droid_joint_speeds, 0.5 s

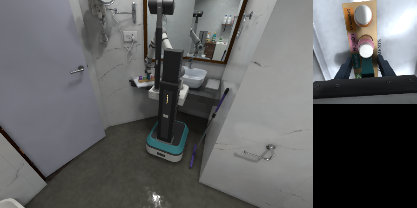R joints -61 37 116 0 28 107, 291 415 763, 0 0 -100, -72 -69 0, 58. Torso joints 427. Base. Camera -1141 -257 1434, 77 30 -56, 38 -93 3

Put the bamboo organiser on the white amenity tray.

[0.00, 0.00, 0.00, 0.00, 0.00, 0.00, 0.32, 0.000, 0.000, 0.000, 0.000]
